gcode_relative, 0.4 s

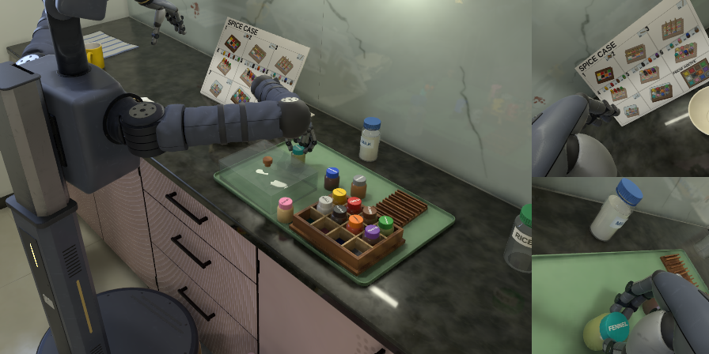R 550 -311 73, -1 0 -100, 52 -86 0, 28, tips 15 24 124, 24 67 126, 6 68 126, -9 40 61, -21 40 55. L 480 149 333, 0 0 -100, -100 0 0, 96, tips 15 12 123, 21 -106 124, 4 -106 125, -13 -107 122, -28 -104 102. Base. Camera -621 -1148 960, 63 52 -57, 64 -77 0

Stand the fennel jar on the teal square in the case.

T1 G91 G1 X-4.2 Y-4.4 Z59.0 A0.0 B0.0 C0.0 S13.3
T1 M100 (ring) -0.1 0.9 -4.1
T1 M100 (little) -0.7 0.8 -2.8
